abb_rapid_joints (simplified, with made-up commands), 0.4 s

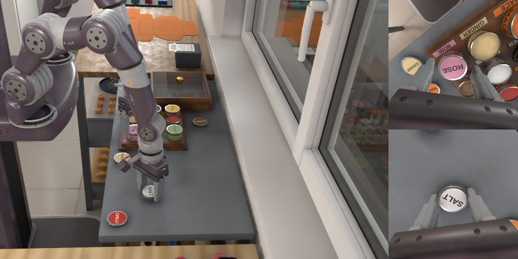R joints 20 27 38 96 1 19 -65, 392 -307 21, 0 1 -100, -70 71 1, 54. L joints -39 24 29 103 0 23 -6, 340 -36 68, 1 0 -100, 70 71 0, 70. Torso joints 691. Base. Camera 376 -1296 893, 11 83 -55, 99 -9 6
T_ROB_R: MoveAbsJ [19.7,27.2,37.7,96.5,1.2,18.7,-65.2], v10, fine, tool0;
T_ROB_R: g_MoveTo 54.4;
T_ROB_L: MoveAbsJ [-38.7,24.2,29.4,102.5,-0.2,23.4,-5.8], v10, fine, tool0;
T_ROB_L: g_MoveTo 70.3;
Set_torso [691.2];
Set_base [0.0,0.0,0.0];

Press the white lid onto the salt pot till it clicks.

T_ROB_R: MoveAbsJ [8.0,20.5,36.7,101.7,1.3,21.1,-53.6], v200, fine, tool0;
T_ROB_R: g_MoveTo 44.4;
T_ROB_L: MoveAbsJ [-27.7,17.9,28.6,107.1,0.0,26.0,-16.9], v200, fine, tool0;
Set_base [0.1,0.0,0.0];
